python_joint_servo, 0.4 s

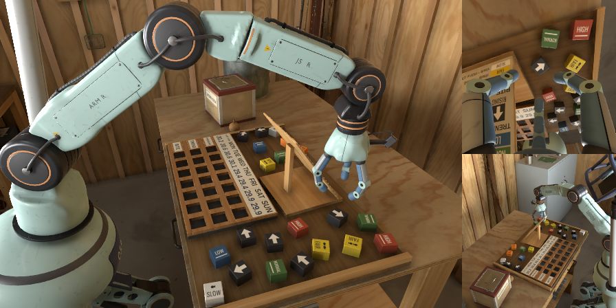R joints 14 39 64 3 67 120, 584 -149 124, 0 1 -100, -71 -71 -1, 63, tips 0 -46 147, 31 18 147, -31 18 147. Torso joints 211. Base. Camera 200 -645 586, 21 82 -53, 96 -27 -4
arm.servo_j([0.250, 0.674, 1.121, 0.057, 1.178, 2.089])
arm.gripper.move(0.063)
arm.move_thumb(0.000, -0.046, 0.147)
arm.move_index(0.031, 0.018, 0.147)
arm.move_middle(-0.031, 0.018, 0.147)
torso.move(0.211)
base.move(0.000, 0.000, 0.000)

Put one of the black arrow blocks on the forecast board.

arm.servo_j([0.249, 0.724, 1.176, 0.057, 1.065, 2.181])
arm.gripper.move(0.046)
arm.move_thumb(0.000, -0.034, 0.147)
arm.move_index(0.029, 0.017, 0.147)
arm.move_middle(-0.029, 0.017, 0.147)
